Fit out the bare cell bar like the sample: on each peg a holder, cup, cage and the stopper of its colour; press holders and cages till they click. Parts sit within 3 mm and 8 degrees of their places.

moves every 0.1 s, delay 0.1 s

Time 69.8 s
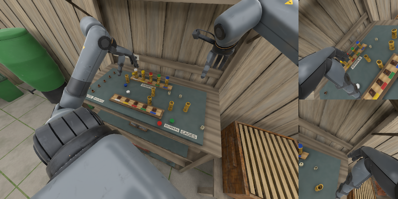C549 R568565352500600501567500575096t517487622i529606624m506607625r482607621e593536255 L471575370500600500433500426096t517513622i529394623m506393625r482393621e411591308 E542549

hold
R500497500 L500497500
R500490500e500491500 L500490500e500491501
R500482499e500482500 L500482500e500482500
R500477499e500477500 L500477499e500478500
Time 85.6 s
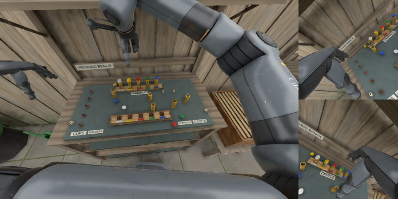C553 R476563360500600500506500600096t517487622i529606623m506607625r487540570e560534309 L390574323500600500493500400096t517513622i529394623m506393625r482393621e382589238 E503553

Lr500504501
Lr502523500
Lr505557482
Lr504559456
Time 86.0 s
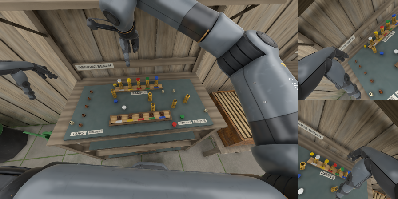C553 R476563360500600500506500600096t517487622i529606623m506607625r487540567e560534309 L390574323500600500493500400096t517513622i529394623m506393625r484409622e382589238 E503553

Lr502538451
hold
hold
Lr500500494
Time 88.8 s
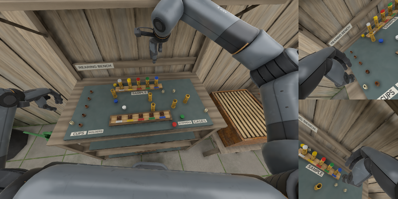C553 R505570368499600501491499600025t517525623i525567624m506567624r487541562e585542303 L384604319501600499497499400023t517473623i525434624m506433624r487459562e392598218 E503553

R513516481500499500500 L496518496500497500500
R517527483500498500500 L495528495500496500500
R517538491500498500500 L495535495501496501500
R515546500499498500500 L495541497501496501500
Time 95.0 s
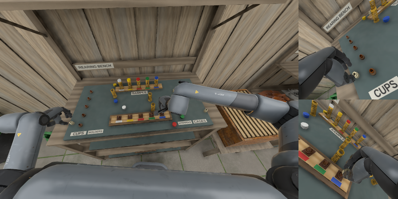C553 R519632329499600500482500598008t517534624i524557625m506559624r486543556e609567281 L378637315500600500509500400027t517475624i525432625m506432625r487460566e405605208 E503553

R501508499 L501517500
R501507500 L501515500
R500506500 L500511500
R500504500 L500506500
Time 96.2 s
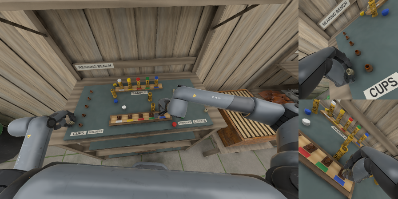C553 R519637329499600500480499598006t517535624i524557625m506559625r486542557e609569281 L378646315501600500509500400027t517475624i525432625m506432625r487460566e407606208 E503553

R501518500499496500500t505527488r500501499
R502515501499505500500t504528488i499486494m500487494
R502511501499509499500
R502504501
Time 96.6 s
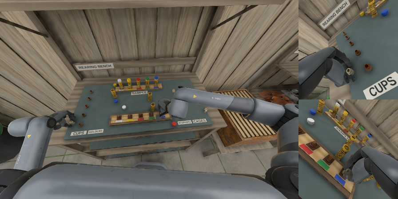C553 R518639330498600501476498597006t516535623i524554624m506559624r486543556e609570281 L378646316501600500509500400027t517475624i525432625m506432625r487460566e407607209 E503553

R502501501
hold
hold
hold
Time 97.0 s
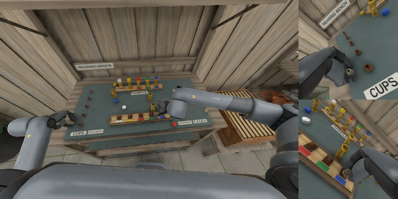C553 R519639329499600500481499598005t515535623i524554624m506560624r486543556e609570280 L378646315501600500509500400027t517475624i525432625m506432625r487460566e407606208 E503553

hold
R501501500499501500500t503515495i499493497m500493497 Lt500494500i499506500m500505500
R501500500499502500500t501500500i500499500m500499500
Rt500499500i500501500m500501500 Lt500494500i499506500m500506500
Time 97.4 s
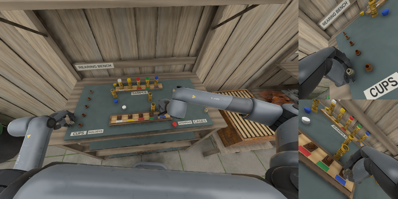C553 R519639329499600500482500598006t515535623i524555624m506560625r486543556e609570281 L378646315501600500509500400025t517474624i525433625m506432625r487460566e407606208 E503553

R501498500t500499500i500501500m500502500 Lt500495500i499506500m500506500
R500490500t500499500i500502500m500503500 Lt500495500i499506500m500506500
R500479500t500498500i500502500m500503500 Lt500500499i500502500m500506500
R501469500500501500500t501492500i501510500m500508500r500498504 Lt500496499i500503499m500501499
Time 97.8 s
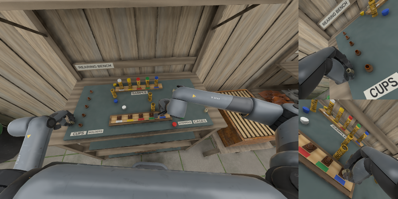C553 R519637329499600500483500599011t515532624i524557625m506562625r486543556e609569281 L378646315501600500509500400012t517468624i525440626m506440625r487460566e407606208 E503553

R505467500500502500500t501491500i501512500m500509500r500497506 L500500500t501491497i500504498m500502498r500500499
R521479501500505500500t501493500i501510500m500506500r500497507 Lt501488497i500505498m500502498r500500497
R537494504500507500500t501497500r500499506 Lt501491498
R547504504500508500500r500500504 Lr500500497
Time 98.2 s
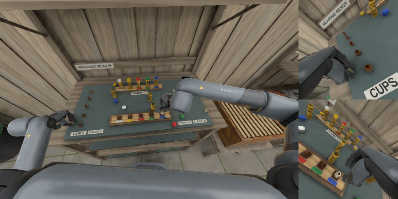C553 R523625329499600500487500599029t516524624i525568625m506570625r487540562e612562279 L378646315501600500509500400010t517467623i525441625m506441625r487460565e407606208 E503553

R551506504500508500500 L501498500t501492498r500500497
R551508504500508500500r500500501 L500492500m500504499r500500497
R550509505500507500500r500500501 L501485500r500500497
R550509505500507500500 L511482501t501492498i500505499m500504498r500500497
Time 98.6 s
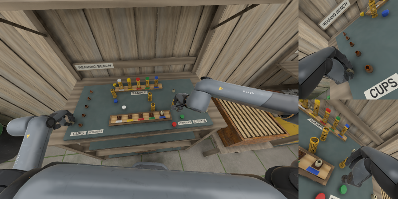C553 R544628331499600500499500600030t516523624i526570625m506571625r487540566e621554265 L378644315501600500509500400009t517466623i525441625m506441625r487460561e407606208 E503553

R551508504500508500500 L523483503500501500500t501491498m500504498
R551508504500508500500 L537487504r500499498
R551508505500507500500 L548490505500501500500t501491497
R550508505500507500500 L552493505500501500500t501490497i500506498m500505498r500499499
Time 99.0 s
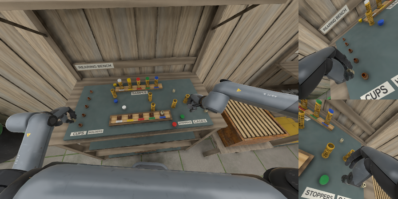C553 R565631333499600500510500600030t516523624i526570625m506571625r487540567e625547254 L388637316501600500508500400008t517466624i524442625m506441625r487460558e408606207 E503553

R549507504500507500500 L553496506500502500500r500499499
R543505503500506500500 L553497506r500499499
R536503503500506500500 L553497506500501499500r500499499
R528502503500505499500 L553498506500501499500
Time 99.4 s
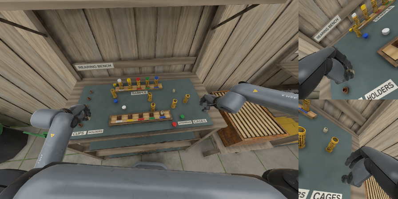C553 R586634335498600500520500598030t516523624i526570625m506571625r487540567e626541247 L410635319501600500507500400008t517466623i524442625m506441625r487458557e412610208 E503553

R520501502500503499500 L553499506500502499500
R511500501500502500500 L553499506
L552499506500501500500
R500500500 L552499506500501500500
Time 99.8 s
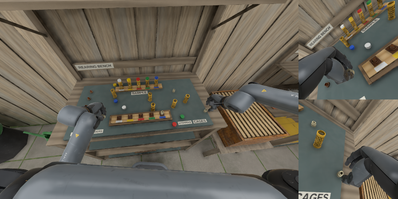C553 R595635336499600500525500597030t516523624i526570625m506571625r487540567e626540245 L433634321501600500505500400008t517465623i524442625m506441625r486458556e417614214 E503553

L553500506
L553500505499502499500
L552500505
L551500506500501500500
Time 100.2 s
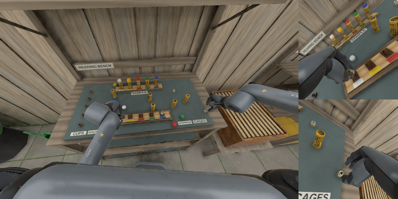C553 R595635336499600500525500597030t516523624i526570625m506571625r487540567e626540245 L456633323501600500503500400008t517465623i524442625m506441625r486458556e424619223 E503553

L550500506
L545500505500501500500e511504525
L538500504e504501525
L528500503500501499500e505501518
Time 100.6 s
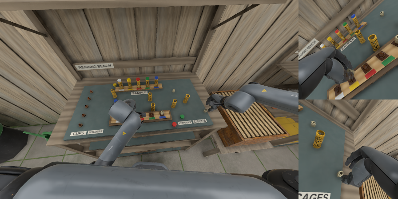C553 R595635336499600500525500597030t516523624i526570625m506571625r487540567e626540245 L478633325501600500502500400008t517465623i524442625m506441625r486458556e432623234 E503553

L519500502500501499500e503501514
L510500501e499500509
Le498500504
L500500500
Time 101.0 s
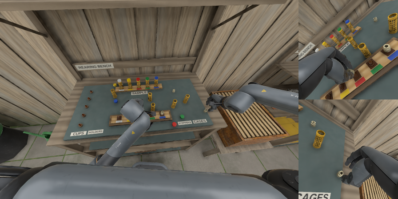C553 R595635336499600500525500597030t516523624i526570625m506571625r487540567e626540245 L487633326501600500501500400007t517465623i524442625m506441625r486458556e433623240 E503553

hold
R500501500t500502500i500498500m500498500 L500500500
R499509501t501504500 L500503499501500501500
R498517502t500502500 L500506498502500501500
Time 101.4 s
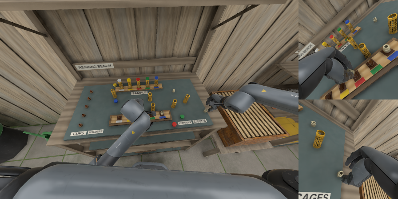C553 R595636336499600500525500597029t517524624i526569625m506570625r487540567e626540245 L487633326501600500501500400007t517465623i524442625m506441625r486458556e433623241 E503553

R499519502 L500507499502500501500
R499517500t500499500 L499507500
R500513499 L499507500
R500509500 L500506499
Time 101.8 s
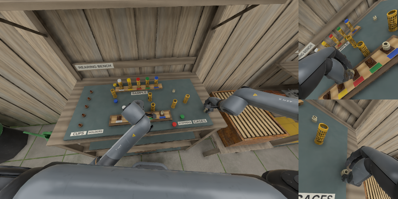C553 R594643336499600500525500597026t517525624i525568625m506569625r487540567e626545248 L487636326500600502501502400007t517465623i524442625m506441625r486458556e431623239 E503553

R500505500
L500503500
hold
L499502500
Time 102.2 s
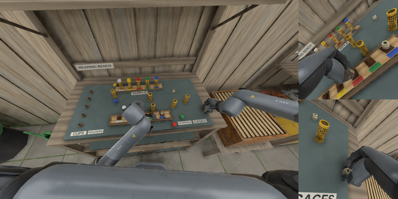C553 R595645336499600500525500597027t517525624i525568625m506569625r487540567e626547249 L487637326500600502501502400007t517465623i524442625m506441624r486458556e431623239 E503553

Lt501487496i500507498m500506497
L500505499501502500500t502479492i499511496m500510495r500500501
L500508499502504500500t503473488i499514494m500513493
L499514499501507500500
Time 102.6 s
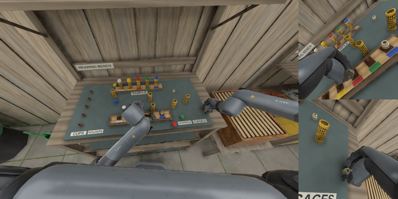C553 R595645336499600500525500597027t517525624i525568625m506569625r487540567e626547249 L487637326500600504499504400006t517465623i524443625m506441624r486458557e430623238 E503553

L499520499500507500500t503474489m500514493r500499500
L499519500499499500500i499514494
L500514500498492501500
L500508501498493501500
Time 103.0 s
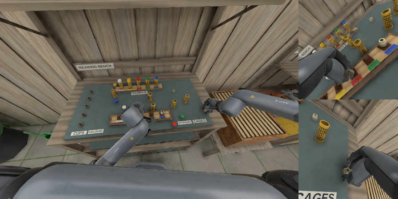C553 R595645337499600501525500597027t517525624i525568625m506569625r487540567e626547250 L487639327500600506497506400006t516465623i524444624m506441624r486457557e427622237 E503553

L499503501
L499502500
hold
hold
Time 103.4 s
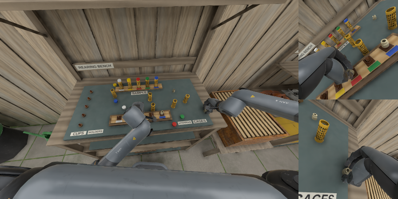C553 R595645336499600500525500597027t517525624i525568625m506569625r487540567e626547249 L487639326499600505501505400006t515465623i524444624m506441624r486457557e430623236 E503553

hold
Rt500503500i500497500m500497500 L499501501499499500500t504480492i499510496m500510495
R500499501t500505500i500495500m500495500 L499500501t501493498i500503499m500504499
Rm500495500 Lt500501500i500499500m500499500
Rt500504500i500495500m500495500 L499498500t500501500i500499500m500498500
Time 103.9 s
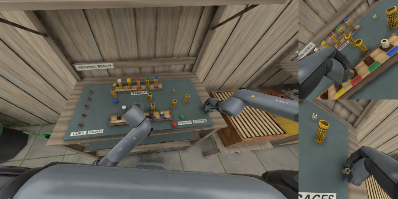C553 R595645336499600500525500597020t517528624i525565625m506565625r487540567e626546248 L487639326499600504501504400007t515466623i524443624m506441625r486457557e430623237 E503553

R499500500t500504500i500495500m500495500 L499489500t500501500i500498500m500497500
Rt500504500i500495500m500495500 L499478502500501499500t500502500i500498500m500497500
Rt500504500i500495500m500495500 L495467510500505500500t500505500i501494500m500495500r500501501
Rt500499500i499494500m500495500 L489463518499509500500t501509500i501489500m500491500r500501505e499498530
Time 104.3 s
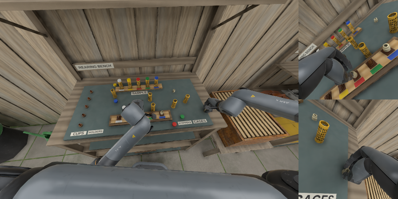C553 R595645336499600500525500597011t517532624i525560625m506559625r487540567e626546248 L486633326500600504500504400013t515468623i525441624m506437625r486457557e432623238 E503553

Rt500503499i500498499m500499499 L483465529499513500500m500493500r500503507
Rt501508497i500498498m500498498r500500498 L478471537499514500500t501505500r500502507
Rt501513496i500498498m500498498r500500497 L475478542499515500500
R500499500i500496499 L474482544500515500500r500500503
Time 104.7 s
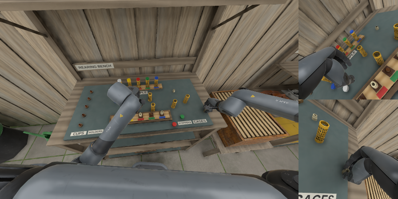C553 R595645336499600500525500597008t517533623i525558624m506558624r487540565e626546248 L479619340500600503481503402029t516476623i526430624m506430625r487460565e430621252 E503553

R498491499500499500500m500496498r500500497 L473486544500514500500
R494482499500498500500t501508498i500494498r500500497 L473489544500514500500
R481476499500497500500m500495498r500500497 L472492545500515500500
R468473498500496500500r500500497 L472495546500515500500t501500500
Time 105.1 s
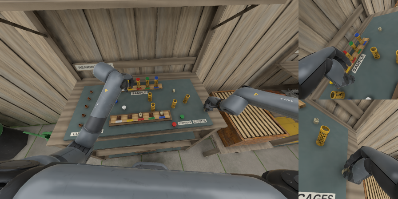C553 R593640336499600500523500597007t517534623i525558625m506558624r487540562e626544247 L467613359500600502459502409030t516476623i526430624m506430625r487460567e426616268 E503553

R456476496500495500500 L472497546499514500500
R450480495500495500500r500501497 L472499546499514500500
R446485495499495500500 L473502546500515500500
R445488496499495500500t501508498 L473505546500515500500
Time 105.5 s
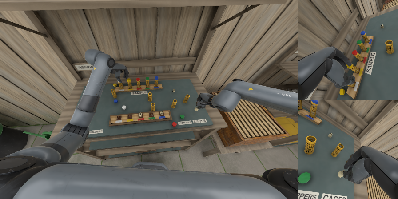C553 R573630334499600500516500599000t518539622i524555623m506555623r487541558e626543249 L456612379500600500440500420030t517476623i526430624m506430625r487460567e421606283 E503553

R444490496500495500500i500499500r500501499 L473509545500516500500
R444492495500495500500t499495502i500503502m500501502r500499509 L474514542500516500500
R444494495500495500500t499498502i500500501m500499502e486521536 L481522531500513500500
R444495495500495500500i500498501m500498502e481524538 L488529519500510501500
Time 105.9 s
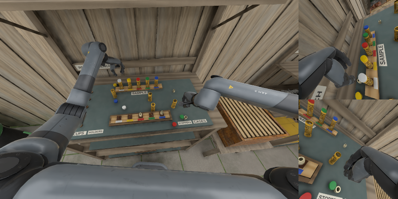C553 R549626332499600500509500600000t517539622i524556624m506554624r487540562e623552261 L445616398501600499423501436030t517476623i526430624m506430625r487460567e420591298 E503553

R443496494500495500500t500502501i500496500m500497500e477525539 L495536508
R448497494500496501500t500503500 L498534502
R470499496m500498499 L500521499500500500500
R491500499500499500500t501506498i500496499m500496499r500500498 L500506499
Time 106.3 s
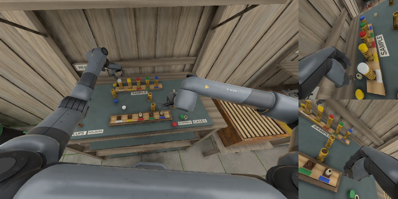C553 R527624330499600500502500600000t517540624i524553625m506552624r487540566e613562277 L443630401501600499419500442030t517476623i526430624m506430625r487460567e424586302 E503553

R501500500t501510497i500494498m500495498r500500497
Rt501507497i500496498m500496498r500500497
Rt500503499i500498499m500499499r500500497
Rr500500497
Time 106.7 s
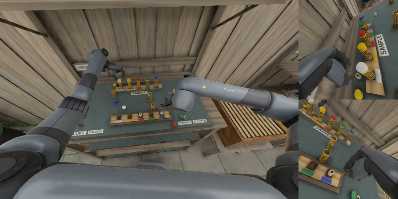C553 R526624330499600500502500600000t517541623i524552624m506549624r487540563e612563279 L443630401501600499419500442030t517476623i526430624m506430625r487460567e423586302 E503553

hold
Rt500498501i500505502m500498499
Rt500484503i502521504m500491487r500500501
Rt498467503i503537503m500488468r500500503
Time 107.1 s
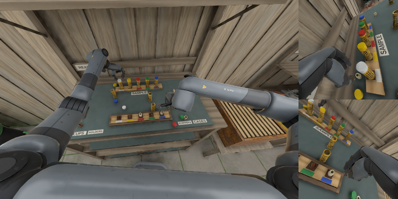C553 R527624330499600500502500600000t517540624i524556626m506549623r487540561e612563279 L443630401501600499419500442030t517476623i526430624m506430625r487460567e424586302 E503553

Rt498459500i504542498m500494460r500500505
Rt502468498m500502470r500500505
Rt502476495i502518496r500500503
hold
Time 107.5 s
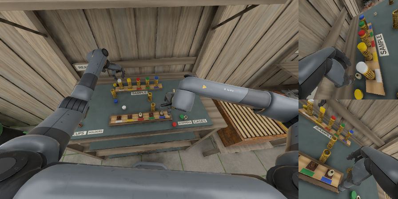C553 R527624330499600500502500600055t517498625i528598626m506541580r487540566e612563279 L443630401501600499419500442030t517476623i526430624m506430625r487460567e424586302 E503553

Rm500502497
Rm500502497
Rt500506501i500495501
R508500498500503504500t500513502i499488502
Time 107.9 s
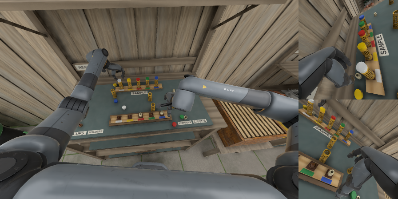C553 R527624330499600500502500600070t517488622i529605624m506544576r487540567e612563279 L443630401501600499419500442030t517476623i526430624m506430625r487460567e424586302 E503553

R518500496500506510500t500517501i499485501
R525500494500507514500t500514500i499488500
R529501493500508515500t500512500i499490500
R529502493500509515500t500512500i499489500
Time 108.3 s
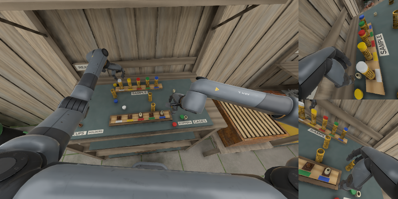C553 R534624328484599501511501599043t517506623i527588625m506544575r487540567e618559270 L443630401501600499419500442030t517476623i526430624m506430625r487460567e424586302 E503553

R529502494501509515500t500510500i499488500
R528503494501508515500t500510500i499489500
R528503494500508515500t500499500i500499500m500500499
R528505493500508515500t500503500i500496499m500500498r500500499
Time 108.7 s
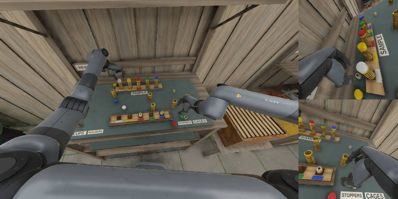C553 R545625326463593505523504597024t517518624i526575625m506544575r487540567e626549252 L443630401501600499419500442030t517476623i526430624m506430625r487460567e424586302 E503553

R528506494500508515500t500499500i500495500m500500499r500501500
R526509494500509515500t500503500r500500501
R523512495500509514500t500504500m500500501r500500501
R516518496500506512500i500497499r500499500
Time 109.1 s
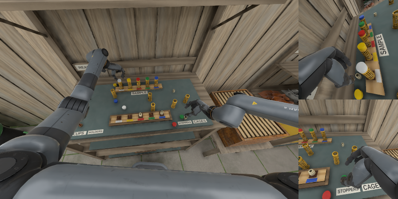C553 R556628323444582511534511594022t517519624i526571625m506544574r487540567e626540242 L443630401501600499419500442030t517476623i526430624m506430625r487460567e424586302 E503553

R509523497500504508500t499500500i500500499
R504524499500503504500t499501500i500501500
R501520500
R500512500
